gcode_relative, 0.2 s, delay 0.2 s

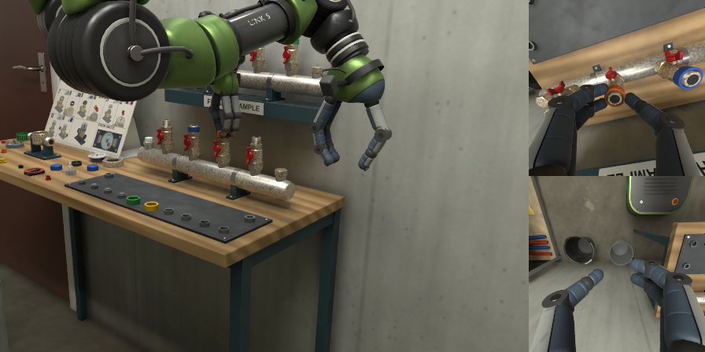R 378 -335 195, 0 0 -100, -8 100 0, 37, tips 0 -28 146, 12 27 147, -12 27 147. L 579 107 150, 0 0 -100, 36 93 0, 22, tips 0 19 145, 12 -20 146, -12 -20 146. Base. Camera -298 -688 375, 77 58 -28, 61 -79 3

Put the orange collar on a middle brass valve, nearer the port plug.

T2 G91 G1 X1.0 Y-0.5 Z0.2 A0.0 B0.0 C0.0 S27.4
T2 M100 (thumb) 0.0 3.8 -0.5
T2 M100 (index) 0.0 -4.2 0.2
T2 M100 (middle) 0.0 -4.3 0.1
